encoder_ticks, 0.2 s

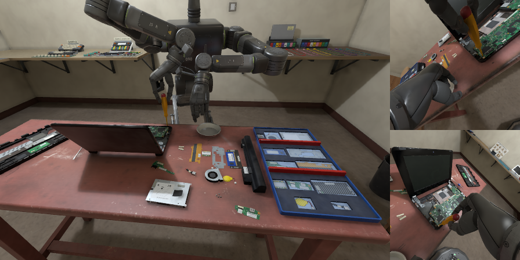R joints 129 28 -118 115 92 -102 164, 457 -190 142, 11 0 -99, 13 -99 1, 8, tips 15 29 125, 15 60 126, 7 45 63, -10 43 56, -22 41 51. L joints 88 15 -91 113 41 -83 80, 450 -63 43, 0 0 -100, -94 33 0, 9, tips 15 -30 125, 15 -64 126, 6 -43 75, -10 -40 66, -21 -39 60. Torso joints 175. Base. Camera 1098 -164 399, -83 12 -54, 16 99 -2
3521,2362,700,3357,3091,890,3909,8,15,29,125,15,60,126,7,45,63,-10,43,56,-22,41,51,3049,2221,1017,3330,2520,1098,2956,9,15,-30,125,15,-64,126,6,-43,75,-10,-40,66,-21,-39,60,175,0,0,2048

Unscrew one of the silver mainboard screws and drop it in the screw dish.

3544,2430,686,3457,2955,970,3723,0,16,39,122,17,50,123,7,45,63,-10,43,56,-22,41,51,3050,2220,1018,3330,2520,1097,2956,9,15,-29,124,15,-64,126,6,-44,74,-10,-39,66,-21,-39,59,175,0,0,2048
